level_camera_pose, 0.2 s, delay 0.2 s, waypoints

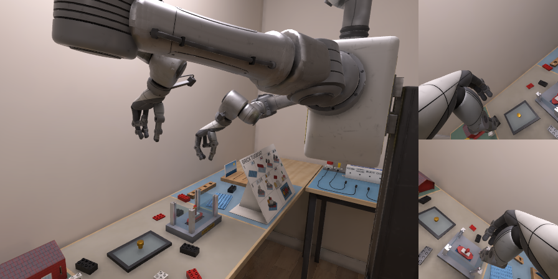R -5 271 951, 3 100 -5, -85 5 52, 20, tips 16 33 134, 26 69 135, 6 69 135, -11 44 71. L -175 153 757, 1 100 0, 78 0 -63, 47, tips 13 -19 134, 26 -82 136, 7 -83 136, -11 -43 71. Base. Camera 1387, 0 21 98, 100 -2 0
R499568488503600495415505552020t500500500i500500500m500500500r500500500 L456538439501600500578500437047t500500500i500500500m500500500r500500500 B500500500

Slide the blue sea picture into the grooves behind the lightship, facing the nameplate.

R499578488503600494415506552021m501501500 L456549439500600500578500438047m500499500 B500501500
